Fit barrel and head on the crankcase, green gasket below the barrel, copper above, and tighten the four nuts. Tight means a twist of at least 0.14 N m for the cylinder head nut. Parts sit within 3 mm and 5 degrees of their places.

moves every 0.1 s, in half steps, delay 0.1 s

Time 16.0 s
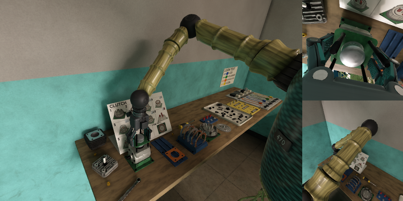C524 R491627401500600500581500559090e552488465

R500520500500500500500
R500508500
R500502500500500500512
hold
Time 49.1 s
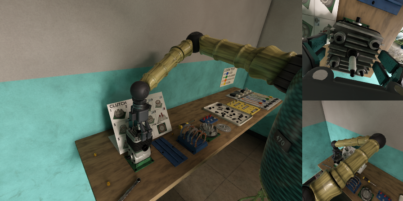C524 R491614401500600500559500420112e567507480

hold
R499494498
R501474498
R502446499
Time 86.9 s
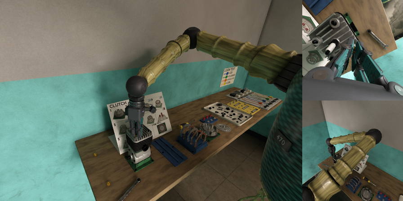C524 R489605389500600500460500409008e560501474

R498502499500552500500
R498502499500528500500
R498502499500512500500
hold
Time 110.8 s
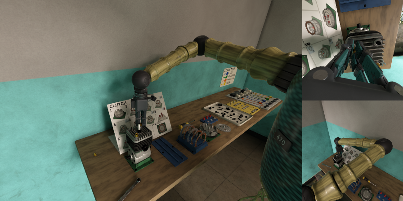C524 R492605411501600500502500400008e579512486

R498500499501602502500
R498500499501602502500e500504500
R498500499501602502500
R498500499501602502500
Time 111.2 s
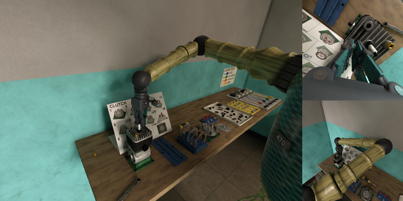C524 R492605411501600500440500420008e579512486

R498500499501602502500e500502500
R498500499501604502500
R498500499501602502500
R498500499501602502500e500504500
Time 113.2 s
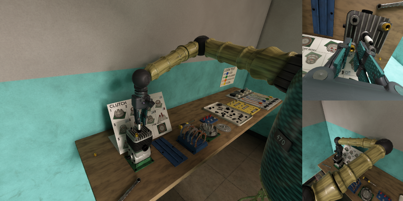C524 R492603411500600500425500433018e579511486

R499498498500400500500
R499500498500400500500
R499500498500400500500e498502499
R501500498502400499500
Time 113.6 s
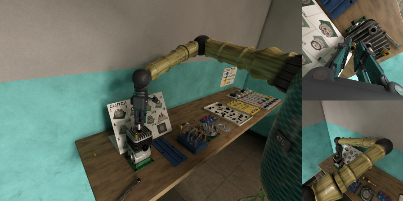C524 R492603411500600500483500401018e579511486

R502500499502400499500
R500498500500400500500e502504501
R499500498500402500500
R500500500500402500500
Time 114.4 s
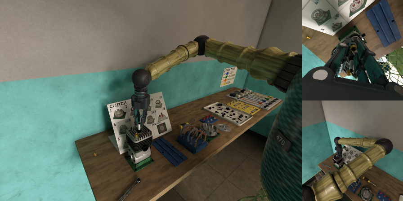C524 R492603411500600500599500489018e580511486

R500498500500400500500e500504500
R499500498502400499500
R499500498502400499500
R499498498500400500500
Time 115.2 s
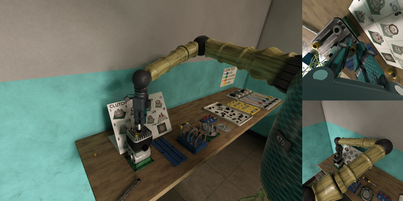C524 R492604411500600500526500597018e579511486

R501506498500462500500
hold
R498500499500498500500
hold
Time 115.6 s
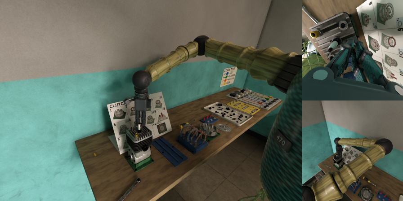C524 R492605411500600500502500600008e579511486

hold
R498500499500544500500e501508502
R498500499500586500500
R498500499500600500500
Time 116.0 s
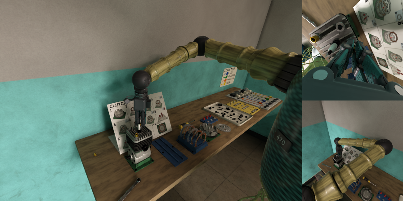C524 R492605411500600500524500597008e579512486

R498500499500602500500
R498500499501602502500e500506500
R498500499501604502500
R498500499499602502500
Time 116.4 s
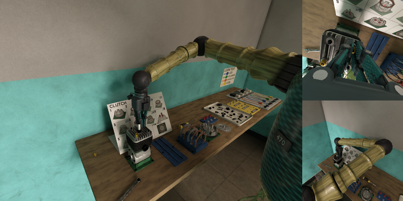C524 R492605411500600500589500545008e579512486

R498500499499602502500
R498500499500602500500e503504503
R498500499500602500500
R498500499501602502500
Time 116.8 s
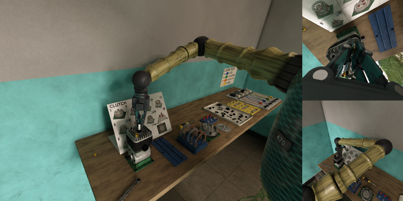C524 R492605411500600500596500470008e579512486

R498500499501602502500
R498500499501602502500e500506500
R498500499501602502500
R498500499499604502500
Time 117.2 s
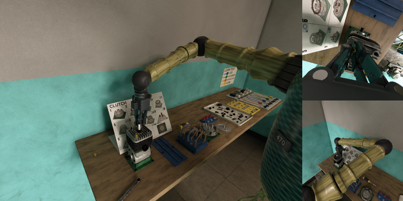C524 R492605411500600500548500413008e579512486

R498500499499604502500
R498500499501602502500e500502500
R498500499501602502500
R498500499501602502500
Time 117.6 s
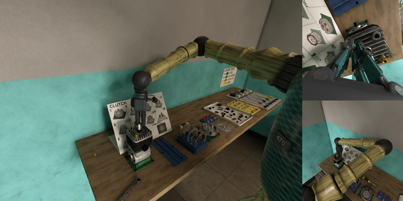C524 R492605411500600500474500404008e579512486

R498500499501602502500e503506503
R498500499501604502500
R498500499501604502500
R498500499501602502500
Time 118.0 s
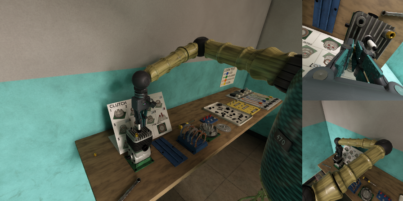C524 R492605411500600500414500449008e579512486

R498500499501602502500e502502501
R498500499501602502500
R498500499501602502500
R498500499501586502500e500504500
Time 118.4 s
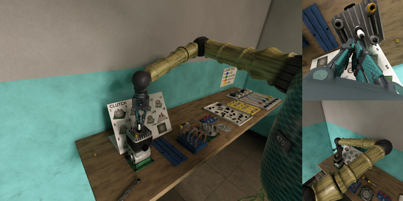C524 R492605411500600500403500524008e579512486

R498500499501564502510
R498500499501538502500
R498500499501516502500
hold
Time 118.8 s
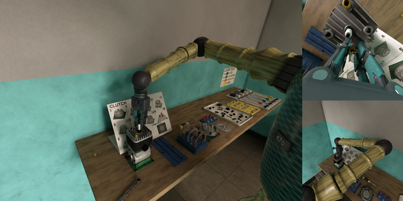C524 R491605411500600500415500552018e579513486

hold
hold
hold
R501498498500494500500
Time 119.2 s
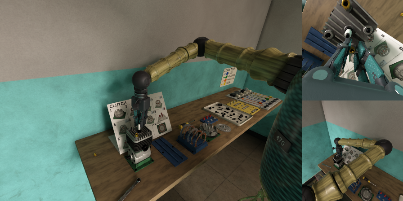C524 R492605411500600500415500553018e579513486

R501496498500458500500
R500494500500420500500
R500492500500402500500e505500503
R499490498500400500500e502502501
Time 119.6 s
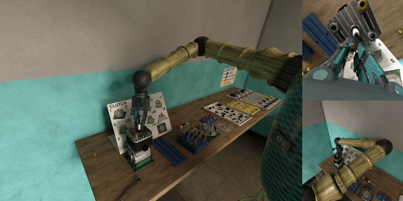C524 R492604411500600500400500505018e580512487

R499494498502400499500
R499498498502400499500
R499500498500400500500e500502500
R500498500500400500500
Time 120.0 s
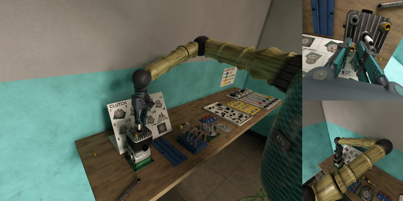C524 R492603411500600500419500441018e579512486

R502500499502400499500
R501500498502400499500e498502499
R499498498500400500500
R500498500500402500500
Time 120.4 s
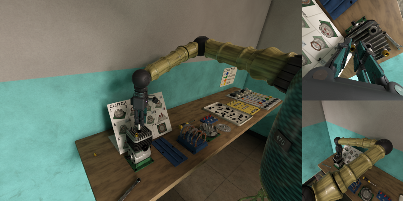C524 R492603411500600500493500400018e580512486

R500498500500402500500e500502500
R499500498500400500500
R499500498500398500500
R501500498502400499500
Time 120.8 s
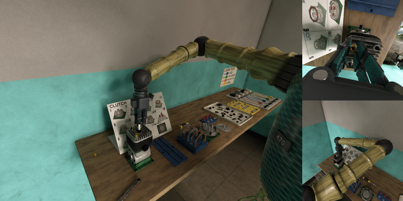C524 R492603411500600500564500423018e580512486

R502498499502400499500e500502500
R500498500500400500500
R500500500500400500500
R499500498500400500500e498502499
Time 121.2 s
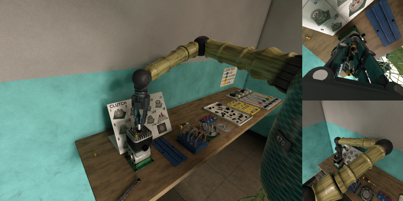C524 R492603411500600500599500489018e580511486

R499500498502402499500
R499500498502402499500
R499498498500400500500e500502500
R500498500500400500500
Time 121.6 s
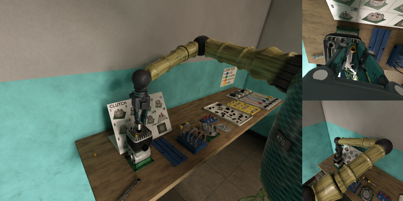C524 R491603411500600500579500561018e579512486

R502502499500400500500
R501506498502400499500e501504502
R499506498502416499500
R499506498500438500482
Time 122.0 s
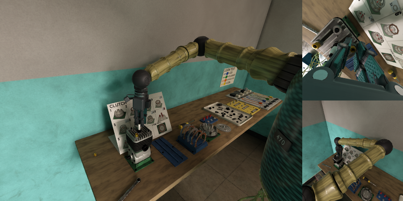C524 R492604411500600500520500598018e579512486

R500506500500464500500
R500504500500486500500
hold
hold
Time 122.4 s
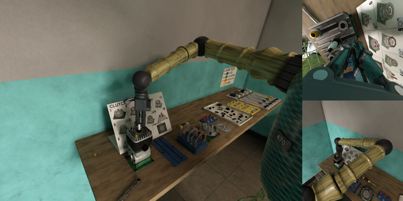C524 R492605411500600500502500600008e579512486

hold
R498500499500544500500
R498500499500588500500e498504499
R498500499500602500500
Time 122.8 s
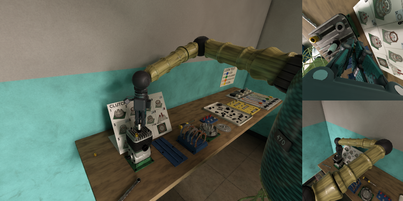C524 R492605411500600500534500594008e579512486

R498500499501604502500
R498500499501604502500e498504499
R498500499500604500500
R498500499498604501500
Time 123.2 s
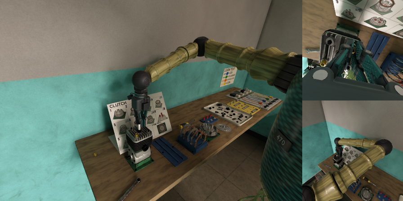C524 R492605411500600500590500543008e579513486

R498500499501604502500
R498500499501602502500e500504500
R498500499501602502500
R498500499499602502500
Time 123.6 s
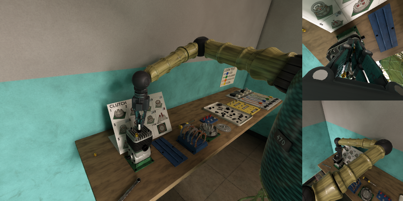C524 R492605411500600500595500468008e579513486

R498500499499604502500e502506501
R498500499501604502500
R498500499501604502500
R498500499499604502500
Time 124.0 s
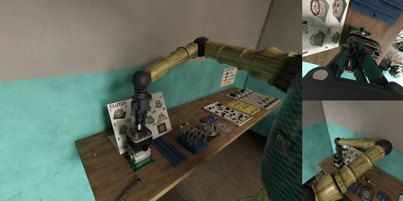C524 R492605411500600500554500416008e579513486

R498500499499604502500e505506503
R498500499501602502500
R498500499501602502500
R498500499501604502500e500502500
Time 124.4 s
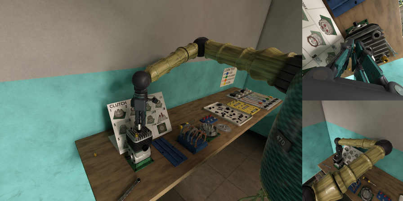C524 R492605411500600500470500405008e579513486

R498500499501596502500
R498500499501574502500
R498500499501550502500
R498500499501526502500
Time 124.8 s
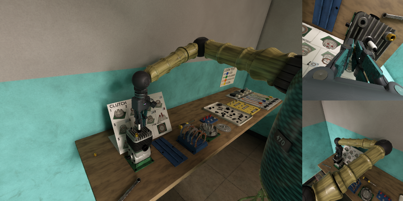C524 R492605411500600500424500435008e579513486

hold
hold
R498500499501534502500
R499500498501564502500e500506500
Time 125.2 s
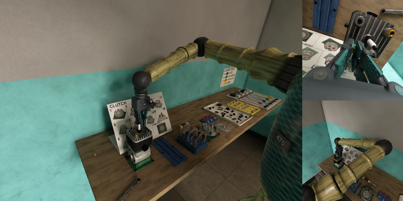C524 R492605411500600500420500440008e579513486

R499500498501556502500
R499500498498538501500
R499500498498522501500
R499500498500510500500
